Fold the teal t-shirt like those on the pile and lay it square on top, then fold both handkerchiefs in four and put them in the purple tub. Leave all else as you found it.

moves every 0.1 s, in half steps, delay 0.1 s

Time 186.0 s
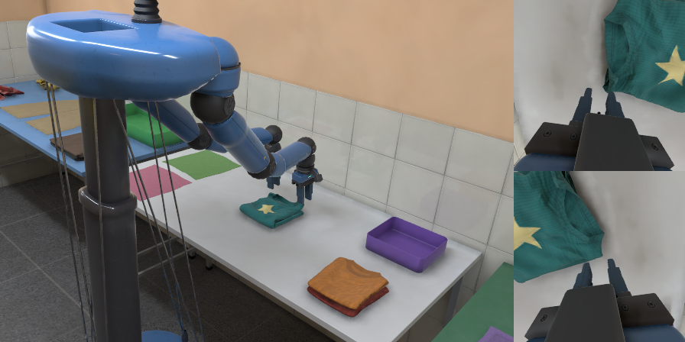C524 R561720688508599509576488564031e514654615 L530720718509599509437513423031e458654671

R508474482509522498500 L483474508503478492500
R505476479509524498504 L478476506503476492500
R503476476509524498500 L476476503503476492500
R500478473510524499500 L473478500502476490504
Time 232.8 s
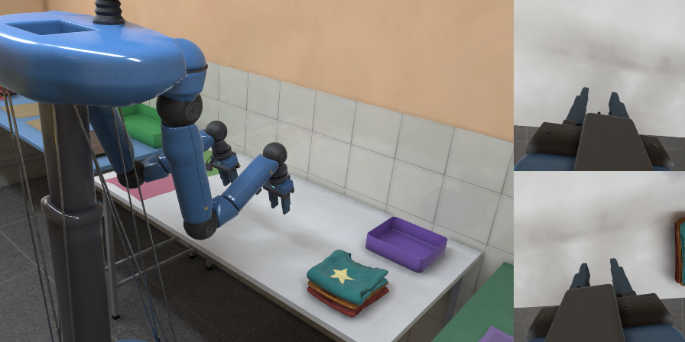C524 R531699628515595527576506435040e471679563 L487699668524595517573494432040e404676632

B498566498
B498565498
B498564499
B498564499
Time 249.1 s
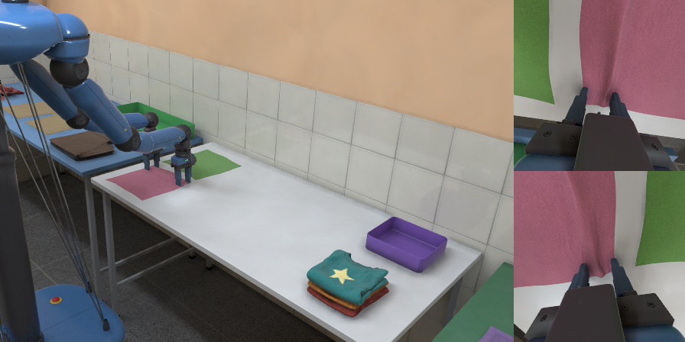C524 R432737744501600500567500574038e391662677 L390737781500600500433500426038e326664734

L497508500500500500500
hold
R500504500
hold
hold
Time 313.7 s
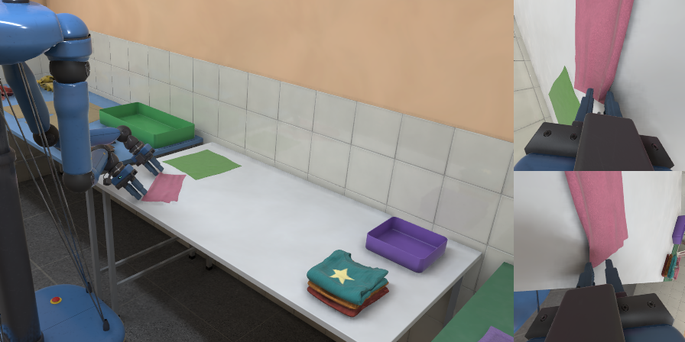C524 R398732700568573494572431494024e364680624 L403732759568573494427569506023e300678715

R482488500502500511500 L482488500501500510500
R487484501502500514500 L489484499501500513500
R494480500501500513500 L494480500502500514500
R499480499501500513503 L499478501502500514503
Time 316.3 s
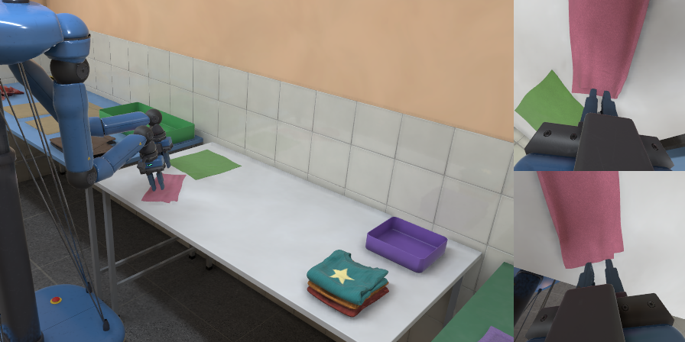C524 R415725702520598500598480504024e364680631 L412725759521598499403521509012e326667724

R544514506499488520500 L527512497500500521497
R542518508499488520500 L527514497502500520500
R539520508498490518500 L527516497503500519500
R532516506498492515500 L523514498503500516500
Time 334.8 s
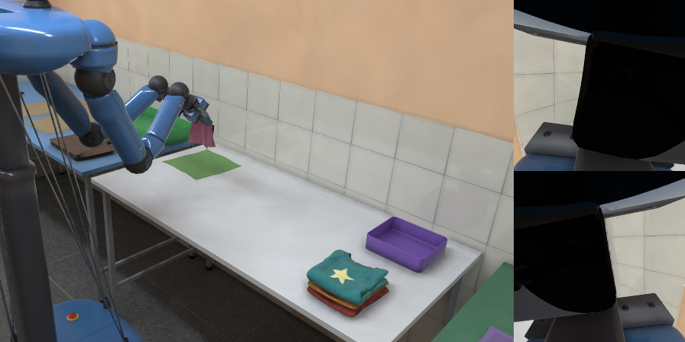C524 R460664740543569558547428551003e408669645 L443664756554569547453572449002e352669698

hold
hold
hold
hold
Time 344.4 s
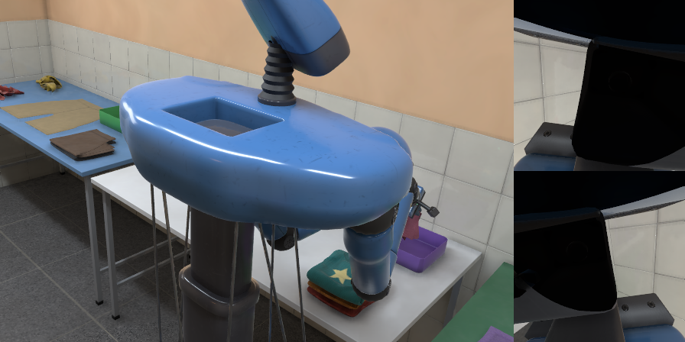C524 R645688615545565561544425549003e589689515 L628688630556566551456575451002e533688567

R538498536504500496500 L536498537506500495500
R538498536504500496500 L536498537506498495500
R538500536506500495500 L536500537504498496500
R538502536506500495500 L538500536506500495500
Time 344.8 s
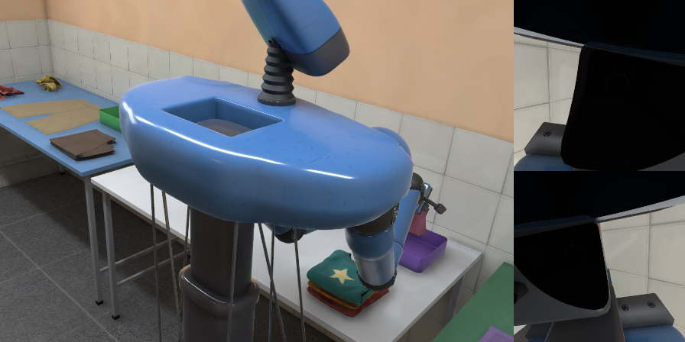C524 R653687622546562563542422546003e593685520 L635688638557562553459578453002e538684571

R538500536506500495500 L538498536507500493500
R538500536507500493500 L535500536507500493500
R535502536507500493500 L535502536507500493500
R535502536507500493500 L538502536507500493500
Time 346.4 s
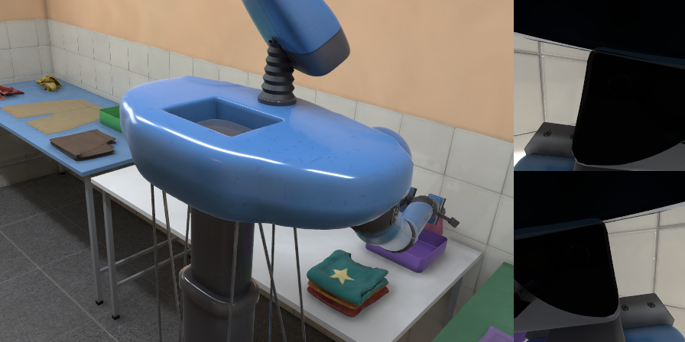C524 R677704646555542572528409531003e605665536 L660704662565542563472591468002e555659584

R472534466488500511500 L471532467488500511500
R471532465487500512500 L469532463487500512500
R469530463487500512500 L469530463487500512500
R468530462487500512500 L469530463487500512500
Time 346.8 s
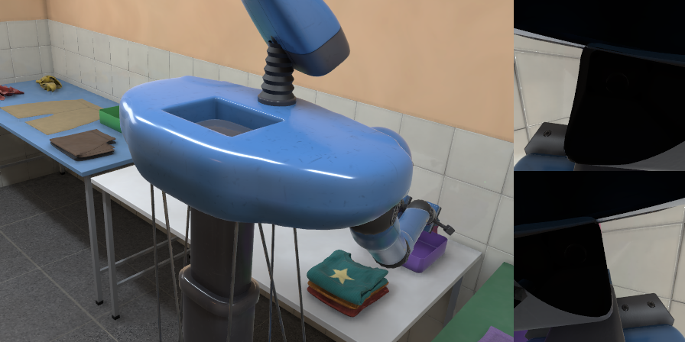C524 R671711638551553568536415540003e602673530 L653711654561553558464585460002e549669580

R468530462485500513500 L469528460485500513500
R469528463485500513500 L469528460485500513500
R469528463485500511500 L469528463487500512500
R468528464488500511500 L468528464488500511500
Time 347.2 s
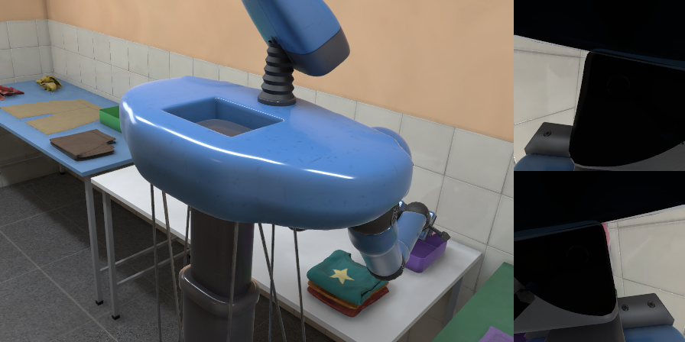C524 R664718630545565561543424549003e598679525 L646718645555565552457576451002e545676576

R468526464488500511500 L466526466488500511500
R471522467490500509500 L469522469490500509500
R475518472491500508500 L475518472491500508500
R480516475493500507500 L479516476494500505500
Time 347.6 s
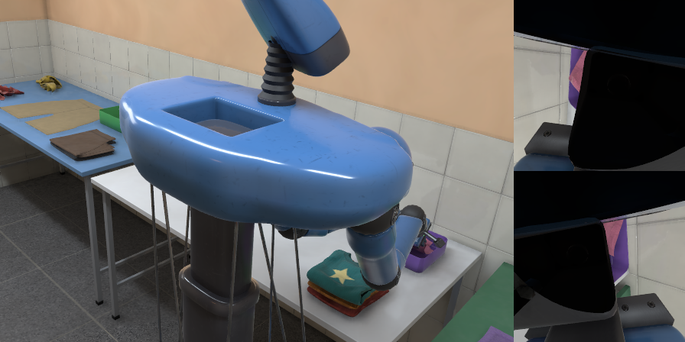C524 R657723622540573556549432555003e595684520 L639723638550573546451568445002e540681572

R484512479496500504500 L483514481496500504500
R487510485497500503500 L487508485496500504500
R491506490497502503500 L491506490
hold
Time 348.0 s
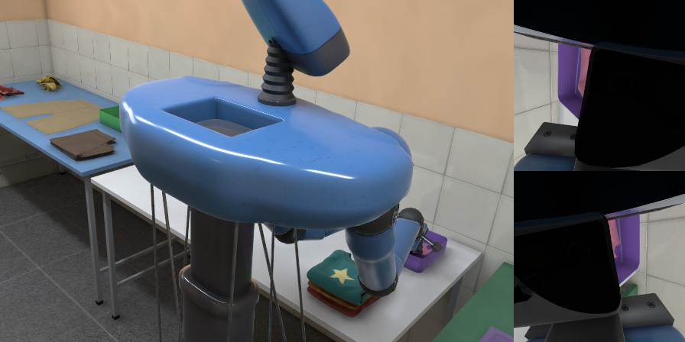C524 R654726618538576553551435557003e593687517 L636726634548576544449565443002e538684570

L499500499
hold
hold
R496506496494498505500 L496504496494500505500
R491514490490498509500 L492510491488500511500
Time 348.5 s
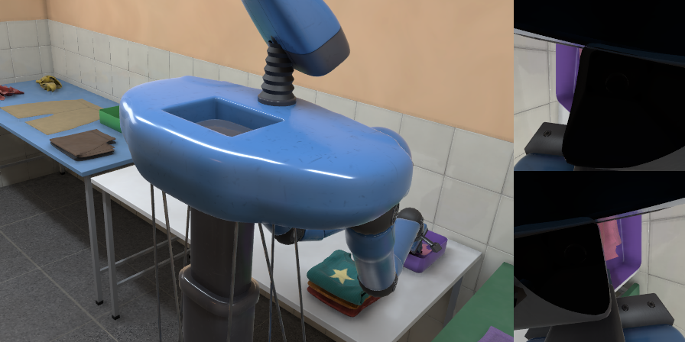C524 R653726618538576552551436557003e593687517 L636726634548576543449564443002e537685570

R491516490487500509500 L492514491487500512500
R492514491485500511500 L492516491487500512500
R493512493487500512500 L492512491487500512500
R493512493488500511500 L493510493488500511500
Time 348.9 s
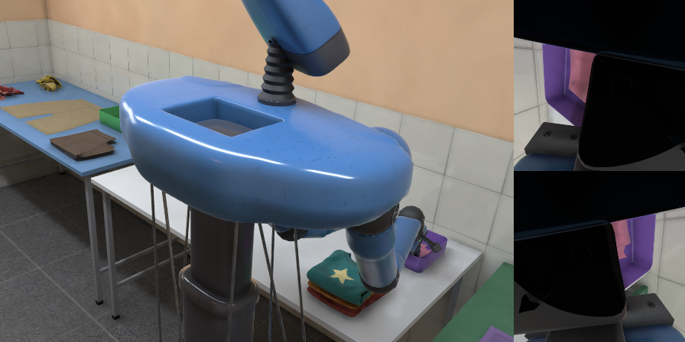C524 R651729616531584545555445563003e595685519 L634729632541584536444555437002e540682572

R495510494490500509500 L495508494490500509500
R496506496493500507500 L496506496493500507500
hold
R499500499499500501500
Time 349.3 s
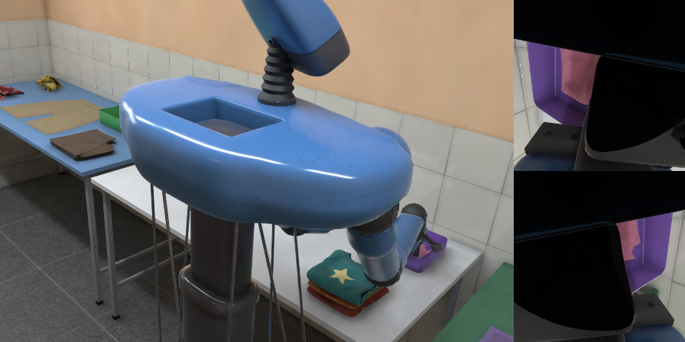C524 R650732615525589539559454567003e596682522 L633732630535589529441546433002e542679574

hold
hold
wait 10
R503496503500500500512 L503496503500502500512
R507490505501500499515 L503492506500502500516
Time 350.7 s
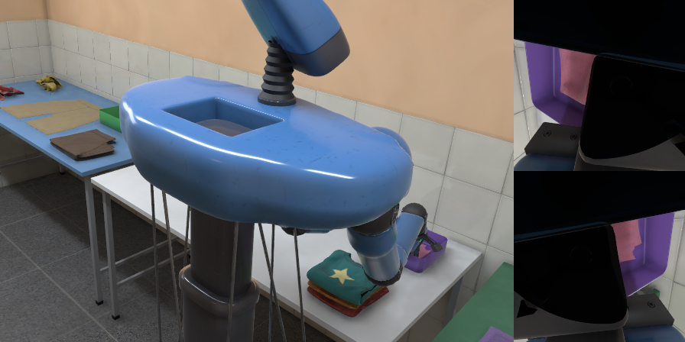C524 R650732615525589538559455567003e597682522 L633732630535589529441545433002e542679574

R503480500 L499480501
R493470493 L493470493
R489464488501500499500 L489466488501500499500
R488464487501500499505 L488466487503500497500
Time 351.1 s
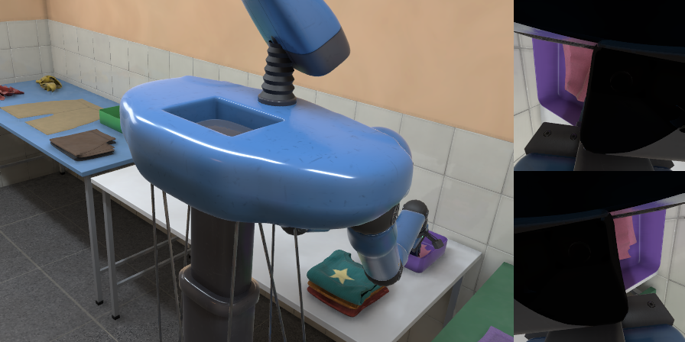C524 R650728615525589539559454567014e596682522 L633728630535589529440545434018e542679574

R488466487501500499500 L488466487
R488466487503500497500 L491466487501500499500
R489466488 L491466487503500497500
R491466490503500497500 L489466488503500497503
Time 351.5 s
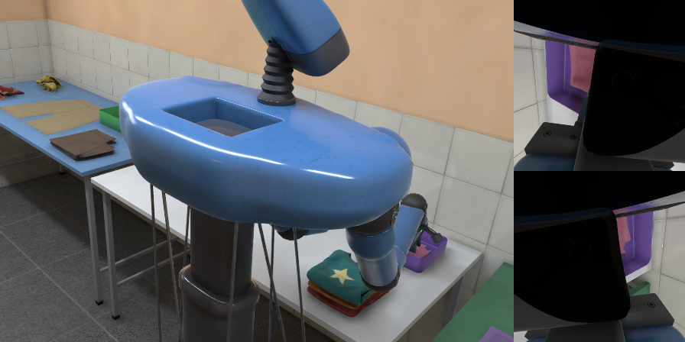C524 R648720612527587541558452566019e594685519 L630720628537588530441547435018e539682572

R489466488 L489464488
R489464488501500499505 L489466488501500499505
R492464488 L489466491
R495466488500500500507 L488466495500500500508
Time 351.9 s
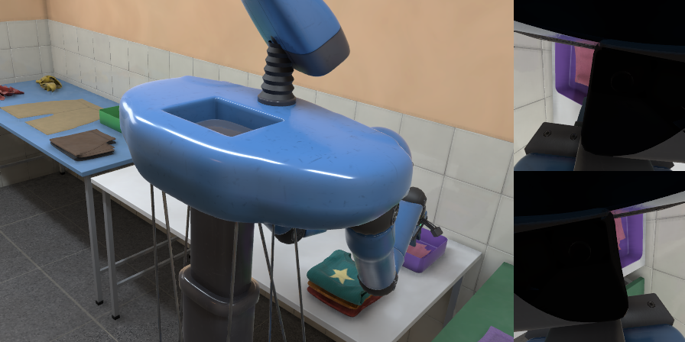C524 R646713609528586542557450565019e593687518 L628713625538587532442549435018e538684570

R498466486 L487464498
R499464484500500500503 L487464498
R499466484 L485464498
R501466486 L484466501500500500503
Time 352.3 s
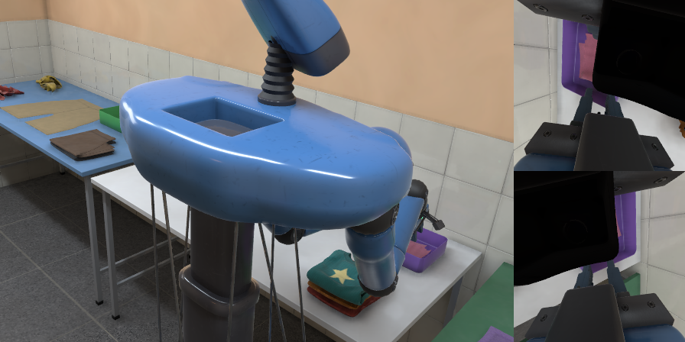C524 R645705606528586542557450565029e593687517 L625705624539587532442550436026e537684570

R503472489 L487474501
R503480492 L492480500
R502490496 L496490501
hold
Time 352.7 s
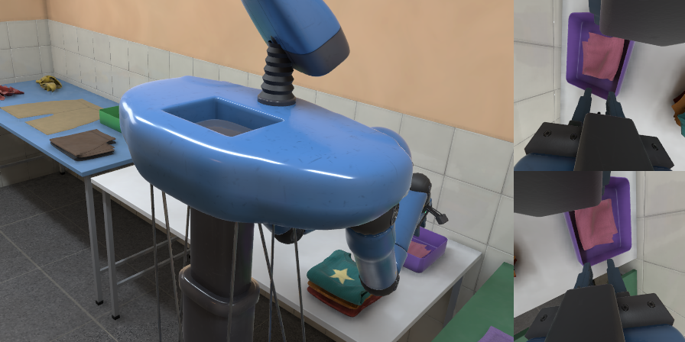C524 R645699603528586542557450565029e594686517 L622699624539587532442550436029e537684571

L500500500
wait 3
B500502500
B500505500
B500509500
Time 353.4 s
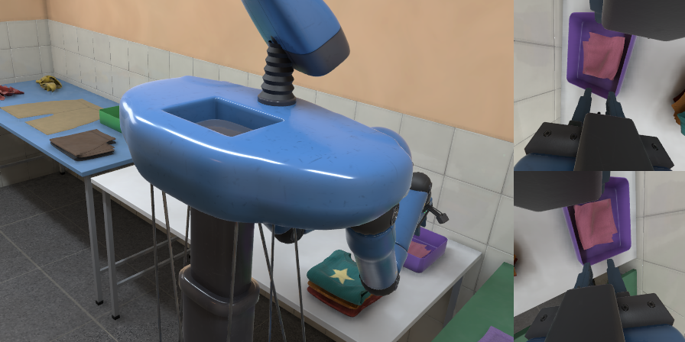C524 R645698603528586542557450565029e594686518 L622698624539587532442550436029e537684571

B501514501
B501520501
B502525500
B502529500
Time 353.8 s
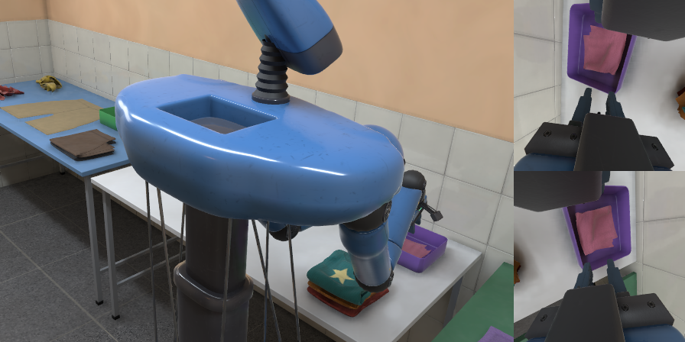C524 R641698608528586542557450565029e590686522 L618698628538587532442550436029e533684575

B502533501
B501538501
B502542501
B502546501
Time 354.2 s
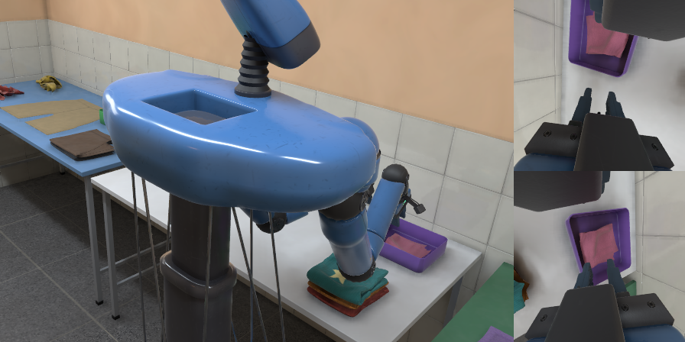C524 R632699617528586542557450565029e579686533 L609698638538587532442550435029e522684586

B503549501
B503553501
B503556502
B503559502
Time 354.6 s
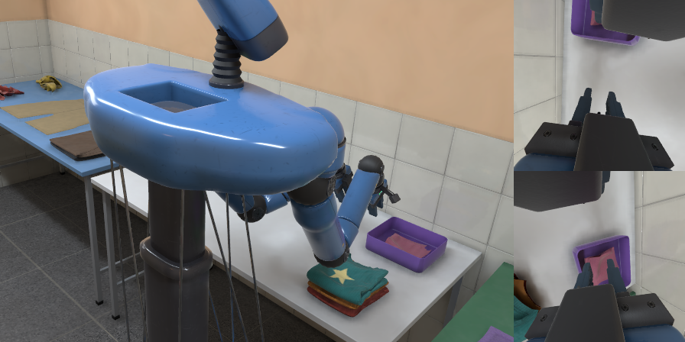C524 R614698634528586542557450565029e564686548 L591698655538587532442550435029e507684601

B503562501
B503564501
B503566502
B504568502
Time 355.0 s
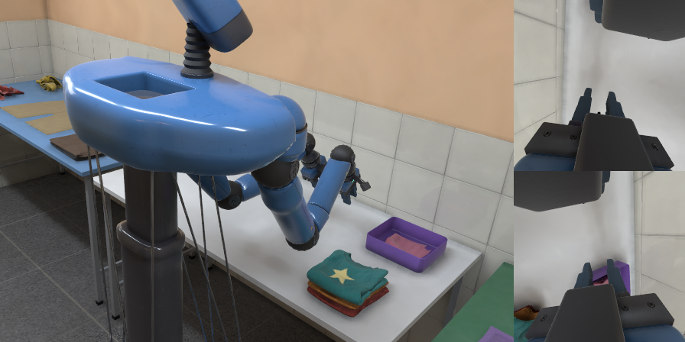C524 R594698654527586542557450565029e544686568 L571698675538587532443550435029e487684620

B504570501
B504571501
B504571502
B504571502
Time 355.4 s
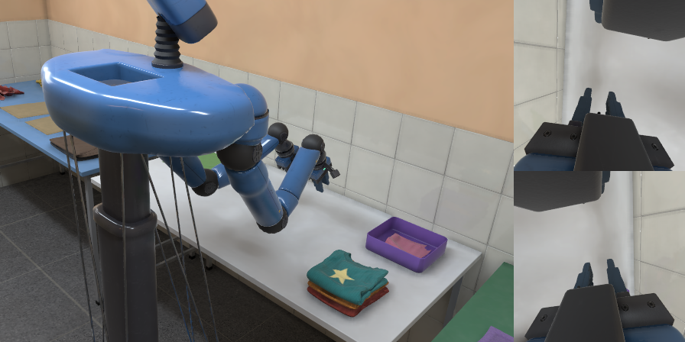C524 R572698677527586543556450566029e522686590 L548698697538587533443550435029e464684642

B503572502
B503571501
B504570502
B504569502
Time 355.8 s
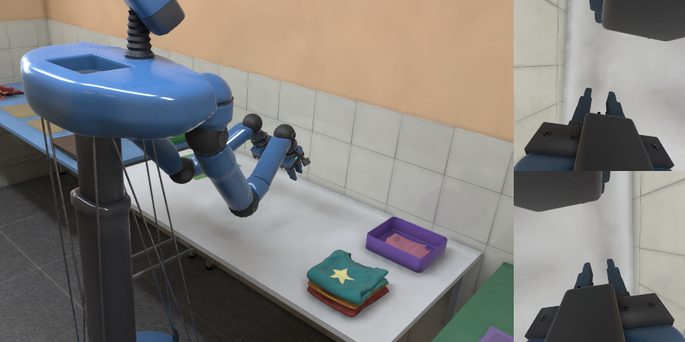C524 R548698700527586543556450566029e499686613 L524698720538587533443550434029e441684665

B504569502
B503567501
B503564501
B503562501
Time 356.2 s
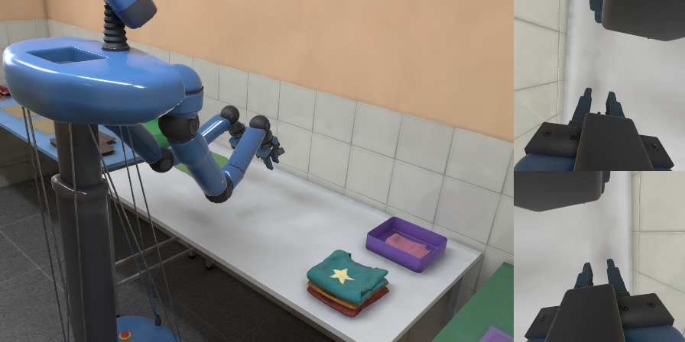C524 R526699722527586543555450566029e477686634 L502698742538587533444550434029e418684686

B503559502
B503557502
B503553501
B503550501
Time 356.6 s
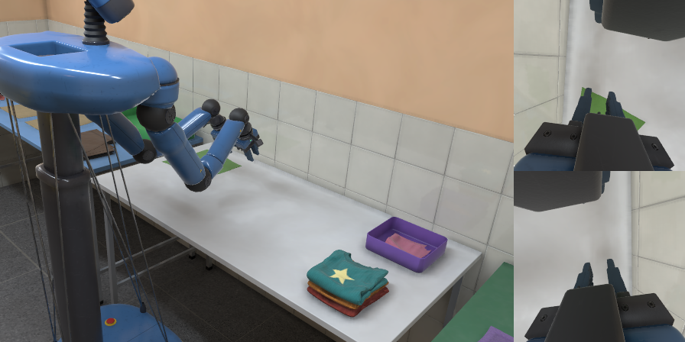C524 R508698738527586543555450567029e457686653 L484698758538587533444550434029e399684704

B502546501
B502542501
B502538501
B502534501
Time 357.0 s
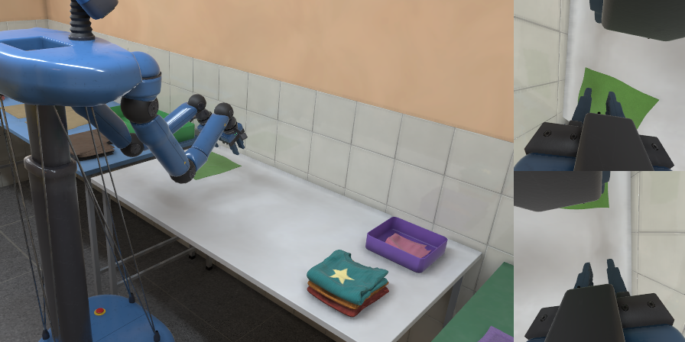C524 R490698755527586543555450567029e442686668 L466698775538587533444550434029e383684719

B502530500
B501525500
B501520501
B501515501
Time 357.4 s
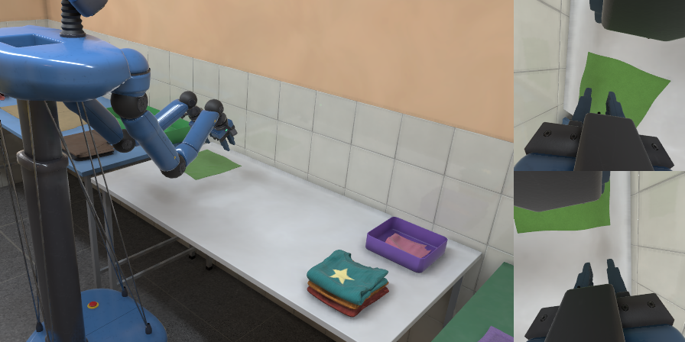C524 R480698765527586543555450567029e432686677 L456698785538587533444550433029e373684728

B501510500
B500505500
hold
hold
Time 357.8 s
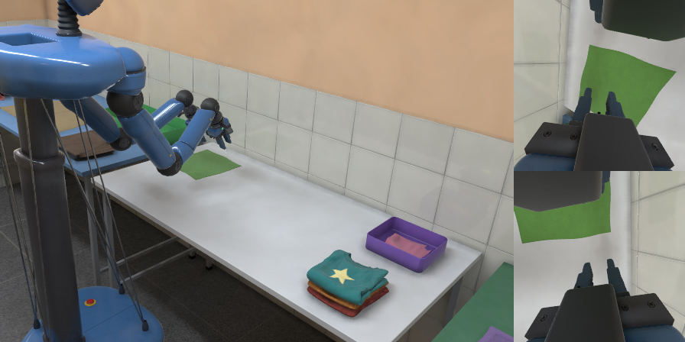C524 R476698768527586543555450567029e429686681 L452698788538587533444550433029e370684732

hold
R500510500e500510500 L500510500e500510500
R499526501e500526500 L499526501e500526500
R499540501e499540499 L499540501e499540499
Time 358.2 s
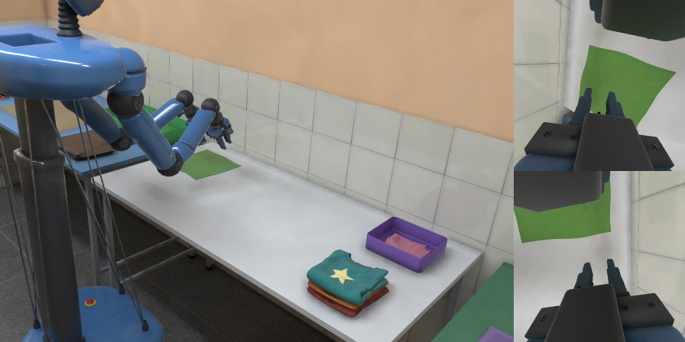C524 R476699768526586543555450567029e429687680 L453698788537586533444550434029e370685731

R500546500e499544499 L500546500e499544499
R501546499e499544499 L501546499e499544499
R501538499e501540501 L501538499e501540501
R499522499e501530504 L500522500e503530503
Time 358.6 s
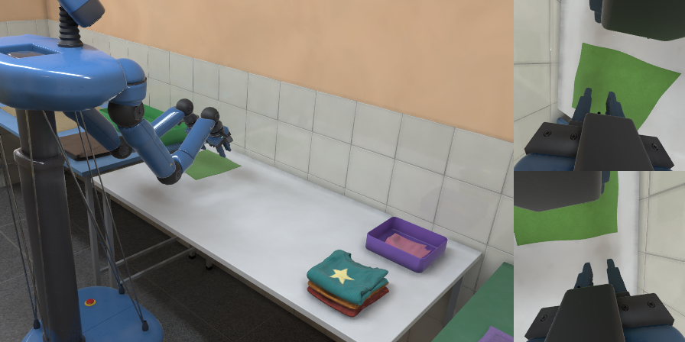C524 R476709768526586543555450567029e428696680 L452709788537587533444550433029e369694731

hold
hold
hold
hold
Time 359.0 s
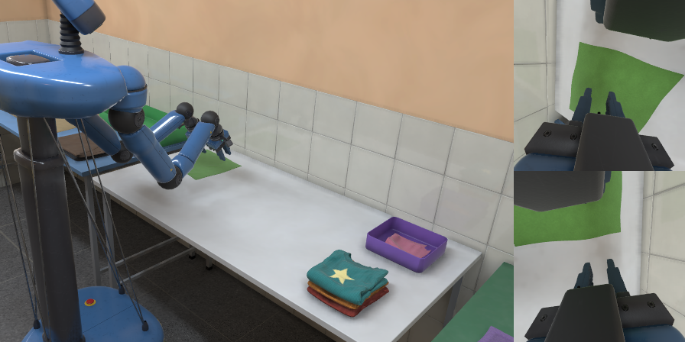C524 R476712768526586543555450567029e429700681 L452712788537586533444550433029e370698732

R500500500
R499500501499500501504 L496500504499500501503
R497500503497502503500 L487500512497500503500
R495502507493502504509 L476502521494502505508
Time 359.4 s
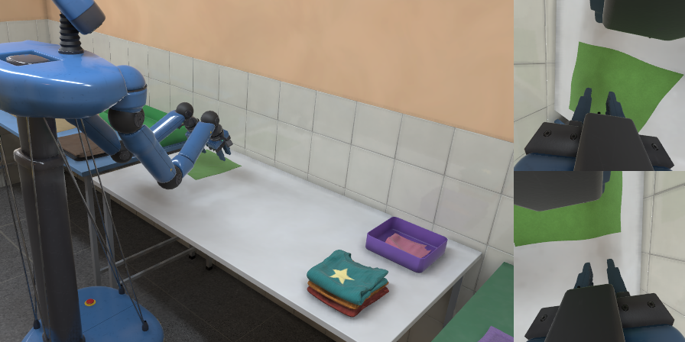C524 R476712768526586543555450567029e429700681 L452712788537587533444550433029e370698732

R492506510490502507500 L466506534492502510500
R490508509488504508505 L460508542491502511513
R488510511488506508500 L461510543491502511500
R489512512487504509505 L461512543491502511506
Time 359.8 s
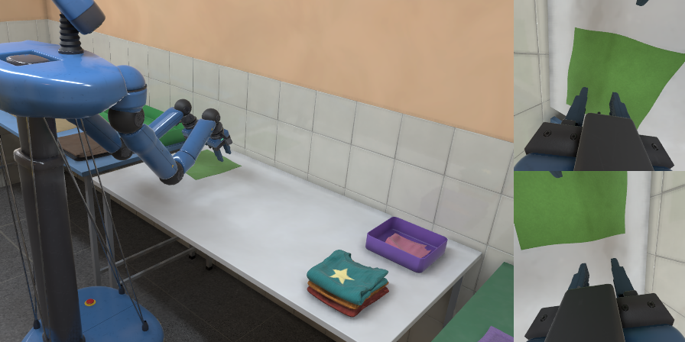C524 R475713770523590536559458569043e430697685 L445713795532591528441542431042e369696737

R488514514487504509500 L461514540489502512500
R487516512487504509505 L461516540488502514505
R487516512484504509500 L464516541489502515500
R485520513482504510503 L465520539488502516500
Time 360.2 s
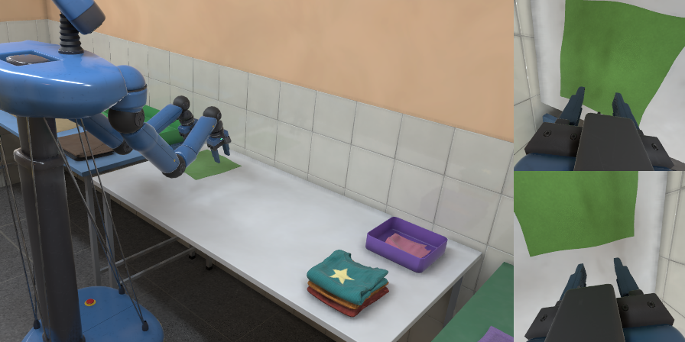C524 R472716773518594527563467570053e431692691 L438716804525595521436532430053e368693744

R485524513482504513500 L466524536486502518500
R485528513481504515503 L467526535485502519505
R485530513479502516500 L470530535485502519500
R485528513482502513500 L473530530486502518500
